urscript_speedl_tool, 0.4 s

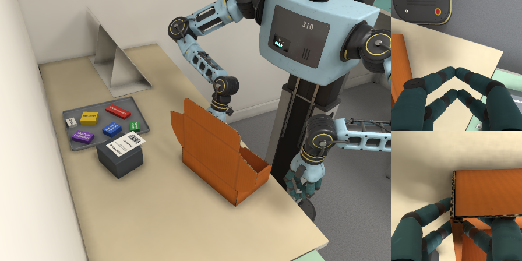R 69 814 903, -26 94 -23, 66 0 -75, 5, tips 19 -10 129, 19 11 129, -19 12 128, -19 -9 128. L 320 727 603, 0 100 1, 66 0 -75, 0, tips 18 4 130, 19 -9 131, -19 -5 131, -19 8 130. Base. Camera 858, 2 65 76, 100 -3 0

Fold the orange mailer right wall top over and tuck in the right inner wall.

speedl(in_tool([0.000, -0.002, 0.000, 0.00, 0.00, 0.00]), a=5) # right
rq_move(255) # right
set_thumb([0.000, 0.000, 0.000]) # right
set_index([0.000, 0.000, 0.000]) # right
set_middle([0.000, 0.000, 0.000]) # right
set_ring([0.000, 0.000, 0.000]) # right
speedl(in_tool([0.001, -0.002, -0.001, -0.01, 0.00, 0.00]), a=5) # left
rq_move(255) # left
set_thumb([0.000, 0.000, 0.000]) # left
set_index([0.000, 0.000, 0.000]) # left
set_middle([0.000, 0.000, 0.000]) # left
set_ring([0.000, 0.000, 0.000]) # left
set_base([0.043, -0.255, 0.358])
